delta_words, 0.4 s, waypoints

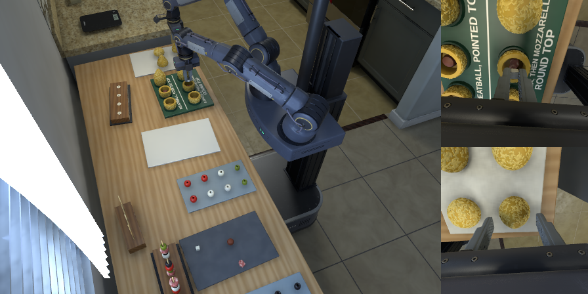R -240 1124 1629, 0 100 0, -36 0 93, 66. L -157 1108 1312, 0 100 0, 94 0 35, 12. Base. Camera 1191, 0 78 63, 100 0 0

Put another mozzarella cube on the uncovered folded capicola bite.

R down 37 tipaway 0 L down 17 ccw 1 close 1 B500500500
